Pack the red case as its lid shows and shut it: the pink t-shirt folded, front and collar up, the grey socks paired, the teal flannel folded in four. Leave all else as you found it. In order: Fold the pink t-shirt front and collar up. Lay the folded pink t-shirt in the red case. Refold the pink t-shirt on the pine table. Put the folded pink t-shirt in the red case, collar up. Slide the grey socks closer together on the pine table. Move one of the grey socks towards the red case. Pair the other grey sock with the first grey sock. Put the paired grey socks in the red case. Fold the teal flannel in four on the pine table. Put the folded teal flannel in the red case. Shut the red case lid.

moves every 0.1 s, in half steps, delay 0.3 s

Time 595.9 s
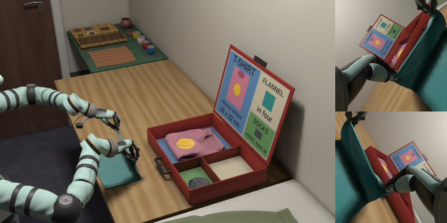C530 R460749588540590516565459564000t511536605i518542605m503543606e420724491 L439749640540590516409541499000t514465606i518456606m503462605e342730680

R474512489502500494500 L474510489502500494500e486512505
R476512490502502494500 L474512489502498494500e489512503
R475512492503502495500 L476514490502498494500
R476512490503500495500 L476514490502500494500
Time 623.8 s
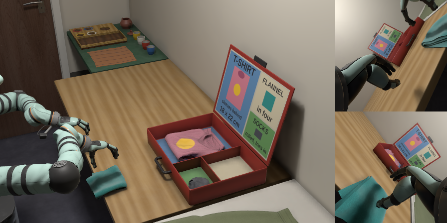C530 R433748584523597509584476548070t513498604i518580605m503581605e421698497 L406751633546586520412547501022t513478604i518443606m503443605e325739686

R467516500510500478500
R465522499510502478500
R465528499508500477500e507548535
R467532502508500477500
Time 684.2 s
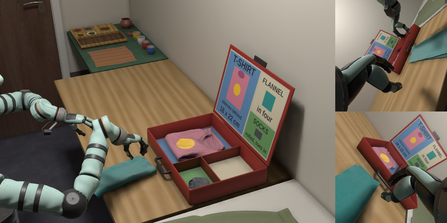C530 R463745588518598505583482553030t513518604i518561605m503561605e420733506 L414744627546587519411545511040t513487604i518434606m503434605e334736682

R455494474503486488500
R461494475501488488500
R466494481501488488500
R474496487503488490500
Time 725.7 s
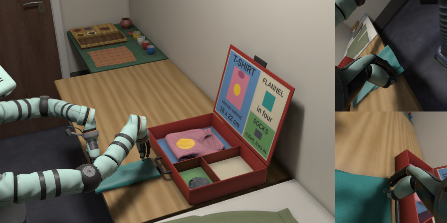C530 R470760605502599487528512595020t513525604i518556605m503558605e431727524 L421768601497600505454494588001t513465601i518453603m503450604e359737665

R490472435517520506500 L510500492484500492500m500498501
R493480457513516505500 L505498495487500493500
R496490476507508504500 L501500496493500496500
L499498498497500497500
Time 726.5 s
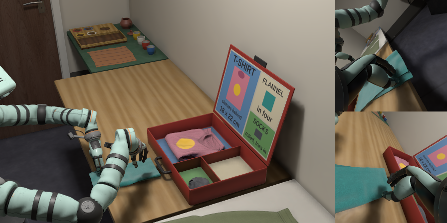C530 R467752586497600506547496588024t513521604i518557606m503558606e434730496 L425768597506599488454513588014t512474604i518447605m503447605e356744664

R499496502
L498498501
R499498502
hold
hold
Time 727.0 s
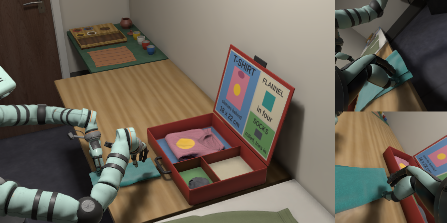C530 R467752587497600506546496588024t513521604i518557606m503558606e434730497 L425768598506599488454513588014t512474604i518447605m503447605e356744664

R493494496505504497500t500498500i500502500m500502500 L497486503496488501500t500502500i500498500m500498500
R487490493511508497500t500493500i500508500m500507500 L496474507492478500500t500508500i500492500m500493500
R484494492513510497500t500488500i500513499m500513499 L496470515492470500500t500513500i500487500m500487500
R482502491513510499500 L496472522491464502500t500516500i500485500m500485500e476500514
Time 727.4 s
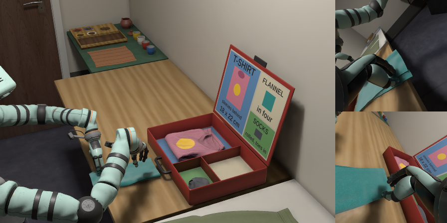C530 R467752587498600507548494588025t513520604i518558606m503558606e434730496 L425767598506599487451514586015t512474604i518447605m503447605e355744665

R479506493513512499500t500493500i500506500m500506500 L498476522489464501500
R477506492513514499500 L499482518489464501500
R475506492515514500500 L499490512491470496500
R475506492515514500500 L500494506490474489500i500499500
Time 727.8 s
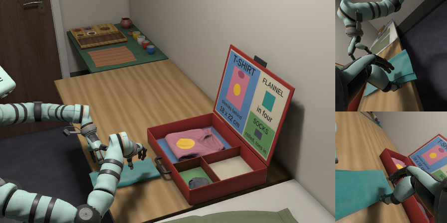C530 R463752585501599517555485582048t513509604i518570605m503570605e432734490 L425762602509598482431519570045t512490605i518432606m503431605e349743669

R475506492515514500500 L502498507491476487500
R477506492513512499500 L502500507491476485500
R479508494512510495500 L503500505491476485500
R476508496513510491500 L503500505491474485500
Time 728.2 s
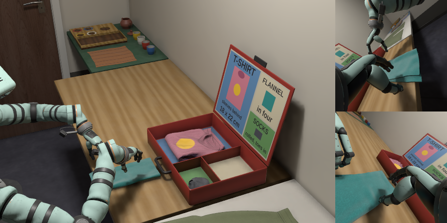C530 R458754584504596528563476574050t513508604i518571605m503571605e429739485 L426761604519596478419528552050t512492604i518430605m503430605e344747670

R476508496515510489500 L503500505491474485500
R476508496515510489500 L503498503489474485500
R474508497513510489500 L503498503489474485500
R473508499513510489500 L503500505491476485500
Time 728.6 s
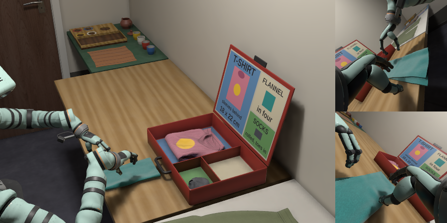C530 R454756583512592537567465565050t513508604i518571605m503571605e425747481 L427761606534591476415541533050t512492604i518430605m503430605e338755667

R473508499515508489500 L503500505491476485500
R476508498515508489500 L503498503491474485500
R476508498513510489500 L504498501493476486500
R475508500513510489500 L504500501493478486500
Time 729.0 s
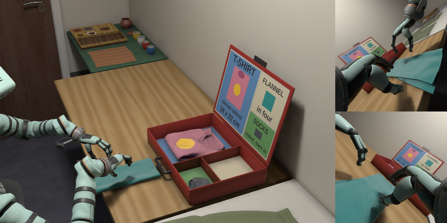C530 R449758583522586546568453556050t513508604i518571605m503571605e419756480 L429761607548585477415552513050t512492604i518430605m503430605e333766660

R479506501513510489500 L501498502493478488500
R482506499513508491500 L501498502493478488500
R484506500513508491500 L502498501495480488500
R485504500510508492500 L500500500494482490500
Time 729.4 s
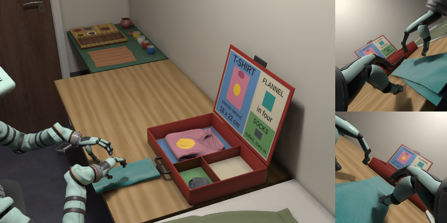C530 R445760583533579552568442545050t513508604i518571605m503571605e411766480 L430761608560578482420560495050t512492604i518430605m503430605e330776649

R488502499508506494500 L500500500494484490500
R492500500508504494500 L501498498496488493500
L499498498497494495500
hold
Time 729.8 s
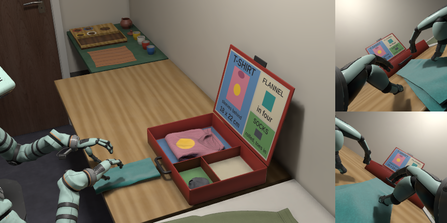C530 R442761583540572556566435537050t513508604i518571605m503571605e404772481 L431761609568572487427566481050t512492604i518430605m503430605e327782639

R498498499
hold
L498496499
R498496499
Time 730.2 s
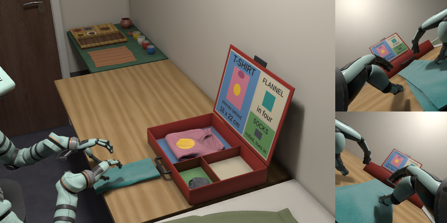C530 R442761584541571558566433535050t513508604i518571605m503571605e403773481 L431761608570571488429567478050t512492604i518430605m503430605e326783636

B496498500
B485494500
B471489500
B461485501
B459484501
B465487500
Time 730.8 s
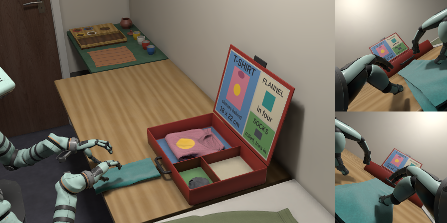C530 R439762581541571557566434535050t513508604i518571605m503571605e397774476 L429762606569571488428566478050t512492604i518430605m503430605e321784631

B478492500
hold
hold
hold
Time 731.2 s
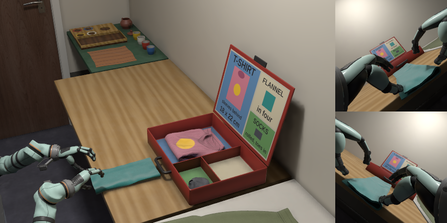C530 R424760567542570558565433535050t513508604i518571605m503571605e386773466 L414760592570570489429567479050t512492604i518430605m503430605e310783621

hold
hold
hold
hold
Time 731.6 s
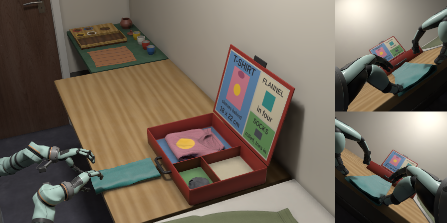C530 R426762569541571557566433535050t513508604i518571605m503571605e386773466 L415762593570571488429566478050t512492604i518430605m503430605e310783621

hold
hold
hold
R496502499504500493500 L498502499502500492500
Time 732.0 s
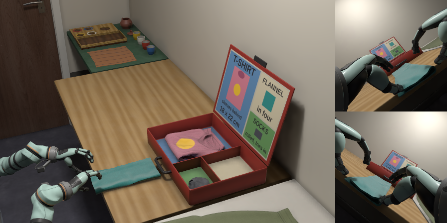C530 R425761568541571558566433535050t513508604i518571605m503571605e386773465 L415761593570571488429567478050t512492604i518430605m503430605e310783620

R496508499506500485500 L499510498506500485500
R494516498507502481500 L497518495509500480500
R494524498510502478500 L497524495510500478500
R494528500511500474500 L497528495510500476500
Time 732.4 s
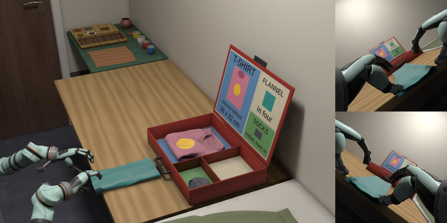C530 R425762568544568559563430534050t513508604i518571605m503571605e384775464 L415762593572568489431570479050t512492604i518430605m503430605e307784620

R494528500511500474500 L498530493509500471500
R494526500511500474500e454524501 L500530494509500471500
R494524500511500474500e457520505 L499528496510500476500
R499520502507500481500e468516510 L503524497508500484500
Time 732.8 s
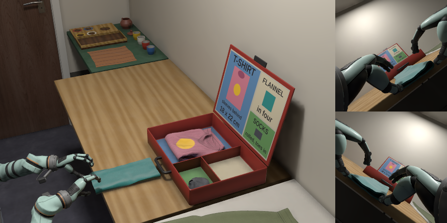C530 R424767568555555563550418528050t513508604i518571605m503571605e374780463 L415767592583555494445582485050t512492604i518430605m503430605e298788611

R505516503504500491500e485508511 L508518500504500491500
R511514507503500495500 L513516505502500494500
R513512507502500494500 L517514506502500494500
R511510505502500494500 L515512504502500494500
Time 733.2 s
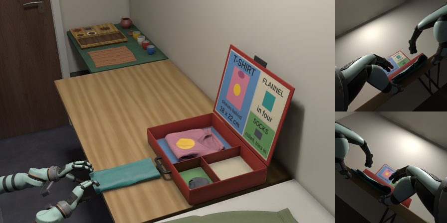C530 R424772569562542566537410523050t513508604i518571605m503571605e367783464 L416773591591542497458590491050t512492604i518430605m503430605e295790596

R507510504502500494500 L510510503502500494500
R503512503 L504510501
R500514500 L500508500
R498512499 L498506501
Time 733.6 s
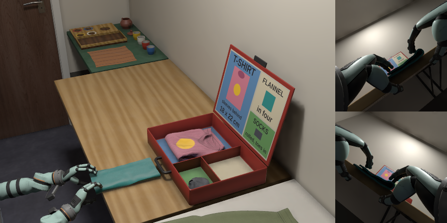C530 R427775570564538567533408521050t513508604i518571605m503571605e368784466 L420777592593538497462592492050t512492604i518430605m503430605e298790588

R498508499 L498504501
R498504499
Rm500496499
Ri500499500m500495499
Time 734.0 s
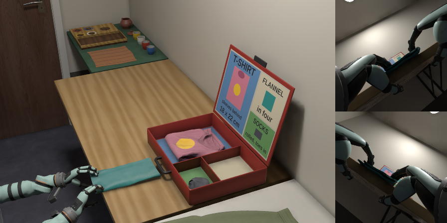C530 R427779570564537567532408521052t513508604i518571605m503573606e368784466 L420779593593537497463593492051t512492604i518429605m503428605e298790586

Ri500498500m500494499 Li500502500
Rt500503500i500497500m500499500 Lt500497500i500503500m500503500
R499498502t500505500i500495500 L498498499t500495500i500505500m500505500e500502508
R498496501t500505500m500499500 L498496499t500495500e499502512
R496494501t500504500i500495500m500499500 L494494498t500496500i500505500m500505500
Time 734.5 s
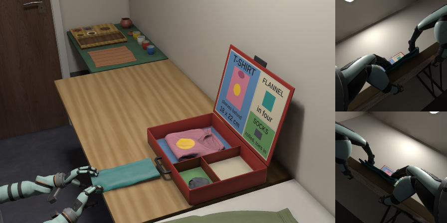C530 R427779570564537567532407521052t513508604i518572605m504574605e368784466 L420779593593537498463593492051t512492604i518429605m503428605e299790586

R494492498t500504500 L491492496t500496500m500505500
R492492498t500504500i500495500 L489492495t500496500i500505500m500505500
R490492497i500495500 L487492495t500496500i500505500m500506500
R490492497t500503500i500495500 L487492495t500497500i500505500m500506499
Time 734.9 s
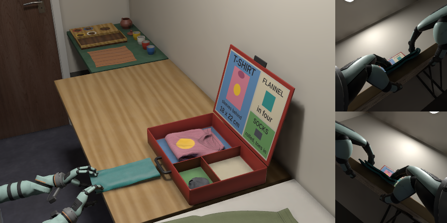C530 R427778570564537567532408521046t513514604i518569605m504575605e367784466 L419778592593537498463593492043t512486604i518432606m503431606e297790587

R492490498t500503500i500494500 L491492496t500497500i500506500m500506499
R496490499t500503500i500494500 L494492498t500496500i500506500m500506500
R498490499t499503500i500494500 L498490499i500506500m500505500
R500490500t499503500i500494500 L500490500t500496500i500506500m500505500
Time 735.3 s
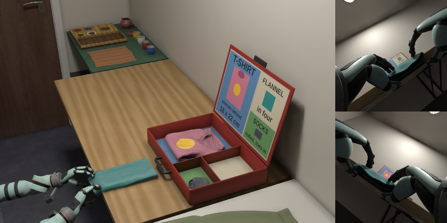C530 R425777570564537567532408521038t513517604i518562606m504574605e366784466 L417777591593537498463592492033t513482605i518438606m503436605e295790587

R499492502t500503500i500494500 L500492500t500496500i500506500m500506500
R499490502t500503500i500494500 L500492500502498501500t500496500i500506500m500506500
R500490500t500504500i500494500 L500490500t500496500i500506500m500506500
R500490500t500504500i500494500 L500488500500500500500t500496500i500507500m500506500
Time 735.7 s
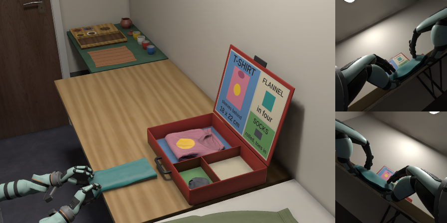C530 R425776570564537567532408521031t513521605i518555606m504574605e366784466 L417776591593537498463593492022t513478605i518445606m503442606e295790588

R499490502i500494500 L500490500t500495500i500507500m500506500
R501490502t500503500i500493500 L500490500t500495500i500507499m500506499
R500490500t500504500i500493499 L500490500t500494499i500509498m500507499
R498492499t500504500i500493498 Lt501496499i499507498m500506499
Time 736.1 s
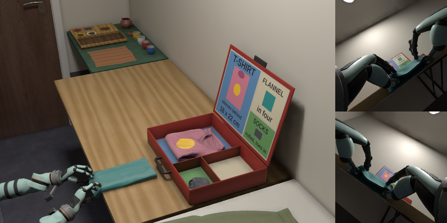C530 R426774570564537567532408521024t513525605i518548606m504574605e367784466 L417774591593538499462592492012t513475605i518451607m503449606e296790590

R498494499t500504500i500494498 L498494499t501498499i499502499m500505500
Rt500504500 Lm500505500
Rt500505500 Lm500506500
Rt500506499 Lt501496499m500502499
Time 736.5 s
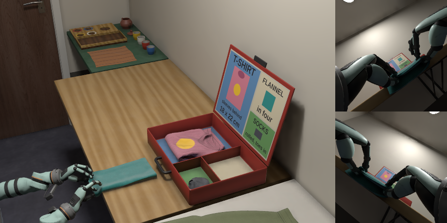C530 R426773570564537567532408521017t513528605i518541605m504574605e367784466 L417773591593537498463592492005t512474605i518457606m503455606e296790591

Rt500507499 Lt502482494i499511496m501506496
Rt500504499i499499500 L498498499t504468486i498520490m501510493
Rt501517493i498490495m500494499 Lt506462478i498525485m501514491
Rt503531484i497480489m500489498
Rt506539476i497473484m500486497
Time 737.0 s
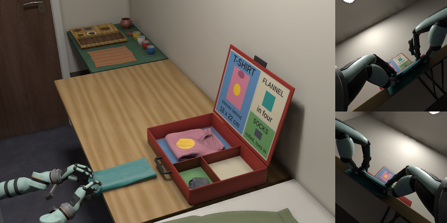C530 R426773570564537567532408521016t513530605i518542605m504574605e367784466 L417773591593537498463592493002t512472604i517458605m504457606e296790591

Rt506537477 Lm501513492
Rt506536477m500494499 Lt506464478i497525485m501514492
Rt506538477i496473483m500497500
R498494499t506538476m500498500 L498496501
